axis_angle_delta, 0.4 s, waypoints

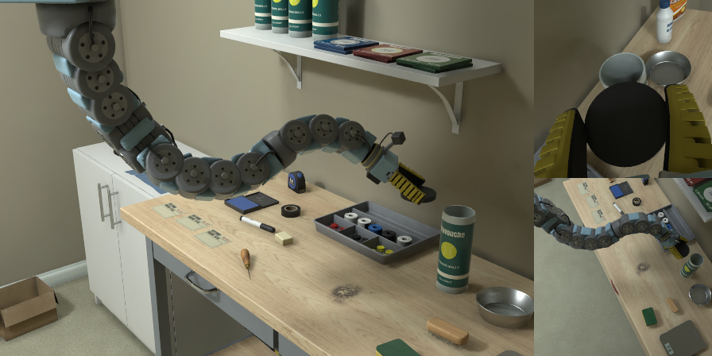R 841 206 255, 82 -3 -57, -4 -100 0, 78. Base. Camera 698 -1344 887, -14 92 -36, 99 14 -1

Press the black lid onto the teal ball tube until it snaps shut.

position: 6.7 -0.3 -0.5; rotation: -0.36 0.62 -0.70 0.1; gripper: 6.8
base: 0.0 0.0 0.0
